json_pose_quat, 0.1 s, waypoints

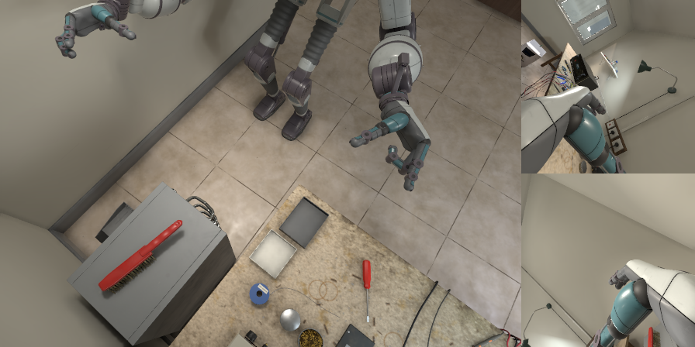R 666 -158 506, 27 95 17, 91 -31 27, 119, tips 21 -14 152, 30 130 154, 6 130 155. L 516 546 510, 99 -8 9, -9 -100 2, 83, tips 21 14 152, 22 -125 154, 8 -54 95. Camera 903 507 1146, -30 -21 -93, -62 78 2
{"right": {"position": [0.666, -0.158, 0.506], "rotation": [0.371, -0.455, -0.454, -0.670], "gripper": 0.119, "thumb": [0.021, -0.014, 0.152], "index": [0.030, 0.130, 0.154], "middle": [0.006, 0.130, 0.155]}, "left": {"position": [0.516, 0.546, 0.510], "rotation": [0.040, 0.674, -0.020, 0.737], "gripper": 0.083, "thumb": [0.021, 0.014, 0.152], "index": [0.022, -0.125, 0.154], "middle": [0.008, -0.054, 0.095]}}

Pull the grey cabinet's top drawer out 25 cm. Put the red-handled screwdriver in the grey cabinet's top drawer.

{"right": {"position": [0.667, -0.151, 0.496], "gripper": 0.113, "thumb": [0.021, -0.007, 0.153], "index": [0.030, 0.123, 0.155], "middle": [0.006, 0.123, 0.155]}, "left": {"position": [0.523, 0.553, 0.505], "gripper": 0.076, "thumb": [0.021, 0.007, 0.153], "index": [0.021, -0.118, 0.154], "middle": [0.008, -0.055, 0.093]}}
